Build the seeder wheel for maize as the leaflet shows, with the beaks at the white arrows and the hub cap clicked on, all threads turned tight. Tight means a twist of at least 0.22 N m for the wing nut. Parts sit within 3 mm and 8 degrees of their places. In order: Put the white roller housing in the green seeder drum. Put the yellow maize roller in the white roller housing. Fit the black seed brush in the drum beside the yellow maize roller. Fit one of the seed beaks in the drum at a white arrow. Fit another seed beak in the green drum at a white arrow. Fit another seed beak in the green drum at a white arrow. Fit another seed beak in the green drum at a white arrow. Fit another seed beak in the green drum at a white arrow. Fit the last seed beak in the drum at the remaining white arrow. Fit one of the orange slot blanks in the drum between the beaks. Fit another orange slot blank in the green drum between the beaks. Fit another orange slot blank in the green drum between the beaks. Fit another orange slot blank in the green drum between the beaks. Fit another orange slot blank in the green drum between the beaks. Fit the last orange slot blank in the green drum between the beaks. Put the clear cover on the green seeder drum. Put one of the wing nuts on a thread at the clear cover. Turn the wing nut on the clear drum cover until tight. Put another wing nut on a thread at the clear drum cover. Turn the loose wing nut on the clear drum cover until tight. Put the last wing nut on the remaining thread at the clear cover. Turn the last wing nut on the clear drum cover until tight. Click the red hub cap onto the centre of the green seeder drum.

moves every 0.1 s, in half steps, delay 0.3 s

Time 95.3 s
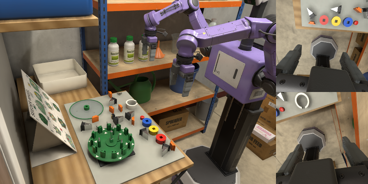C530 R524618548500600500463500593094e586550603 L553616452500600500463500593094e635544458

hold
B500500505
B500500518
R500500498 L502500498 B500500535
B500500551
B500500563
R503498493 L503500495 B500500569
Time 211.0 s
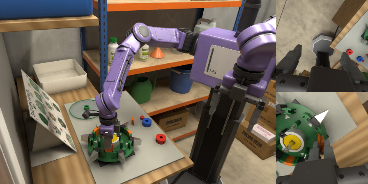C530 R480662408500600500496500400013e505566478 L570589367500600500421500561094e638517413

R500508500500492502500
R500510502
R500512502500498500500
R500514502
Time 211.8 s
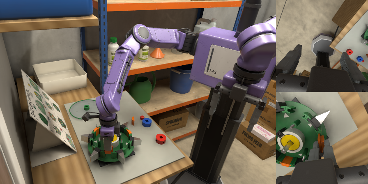C530 R480664408500600500500500400013e505568477 L570589367500600500421500561094e638517413

R500542502
R498536502
R500528502
hold
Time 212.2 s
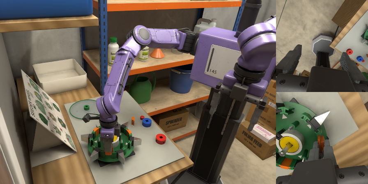C530 R480667408500600500499500400013e505570476 L570589367500600500421500561094e638517413

R500514502
hold
hold
hold
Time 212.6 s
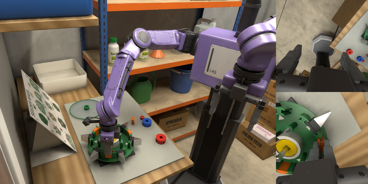C530 R480670408500600499500499400013e505571476 L570588367500600500421500561094e638517413

hold
R500504502502498502510
R500504502502498502508
hold
R500502498
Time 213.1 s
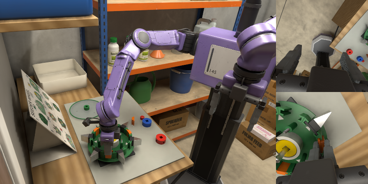C530 R480671408500600499500499400022e506572476 L570589367500600500421500561094e638517413

hold
R500500498
R504490501500494498500e495496513
R514472507500486498500
R537456521500472500500
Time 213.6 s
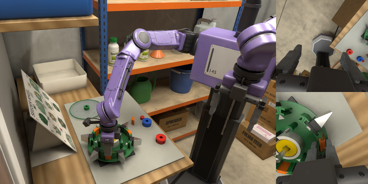C530 R480671409499600501500501400021e506572475 L570589367500600500421500561094e638517413

R570446543500452500500
R598452567500436500503
R617464590500424500500e482432588
R617480610500418498500e480448598
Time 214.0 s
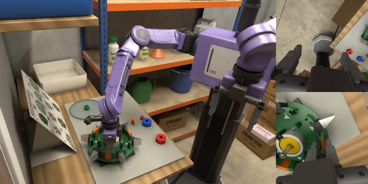C530 R485666411500600500513500401021e504566480 L570589367500600500421500561094e638517413

R608494626502416498500e479462606
R591504640502416498500e479482615
R570514651502416500500e480500627
R548524660502414500500
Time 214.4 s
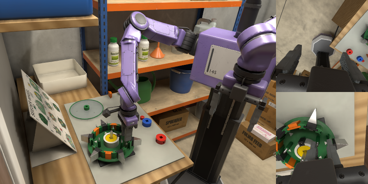C530 R502661427499600499553500415024e501556494 L570589367500600500421500561094e638517413

R524532663502414500500
R503540659502414498500
R485546652502416498500e517586680
R479552633502422498500e532602673
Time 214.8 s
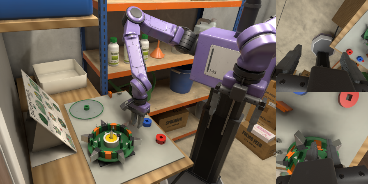C530 R511664451499600500585501448024e498557516 L570589367500600500421500561094e638517413

R479556606502430500500e534584626
R485554577502446500500e525544568
R491544547502466500500e511514522
R495532526502482502500e500500502
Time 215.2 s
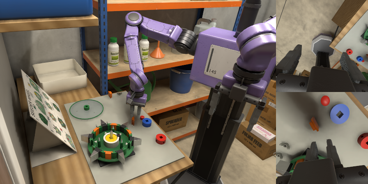C530 R507671473500600499599500488024e502571544 L570588367500600500421500561094e638517413

hold
hold
hold
R498500502
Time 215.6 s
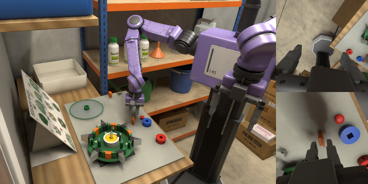C530 R506677479500600500600500504024e503572547 L570589366500600500421500561094e639517413

hold
hold
R500504500
R500508498502502498500
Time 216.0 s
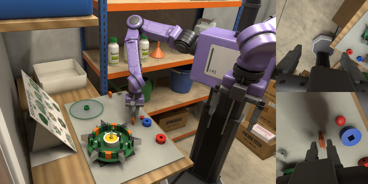C530 R506677479499600500600501504024e503572547 L570589367500600500421500561094e638517413

R500514498
R500518498e496516499
R500518498e497516496
R500514498e497510496
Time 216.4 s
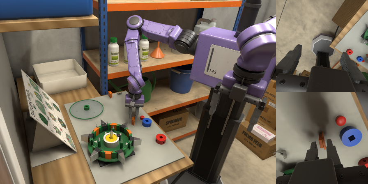C530 R506678479500600500600500503024e503574546 L570589367500600500421500561094e638517413

Re497502496
R502504500500500500476
hold
hold
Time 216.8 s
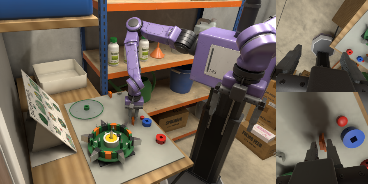C530 R506681479500600501600500503024e502576546 L570589367500600500421500561094e638517413

hold
R500500500500502500500
R500494500500512500500
R500488500500528500500
R500474498500556500500e506486507
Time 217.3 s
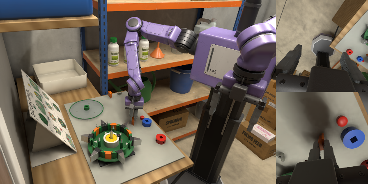C530 R506681479500600501600500503013e502575545 L570589367500600500421500561094e638516413

R501460496500582500500e504462497
R498444490500604500500e502438489
R498430482500616500500e504430479
R495422466500622500500e502432471
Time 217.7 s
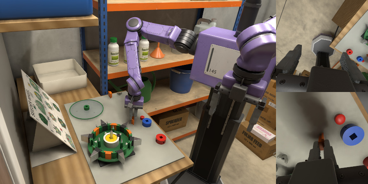C530 R506679479501600500599500485013e502574546 L570589367500600500421500561094e638517413

R496420452502624500500e498436462
R495424436502624500500e494436442
R494432424502626500500e493430420
R494444413500626500500e496430403
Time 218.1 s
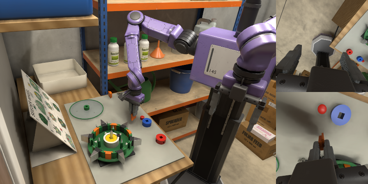C530 R506668475500600500571500430013e503563542 L570589367500600500421500561094e638517413

R492456406500624500500e499434390
R493466399500624500500e504442383
R492476395500624500500e511450377
R492486393498624500500e518458374
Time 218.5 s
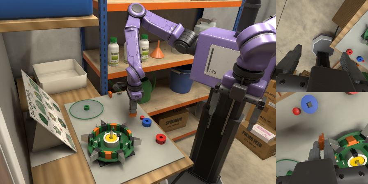C530 R504657463500600501510501400013e502551528 L570589367500600500421500561094e638517413

R492492393498624500500e523468375
R492500393498624500500e528478378
R492506395498626502500e532488379
R492514402498626502500
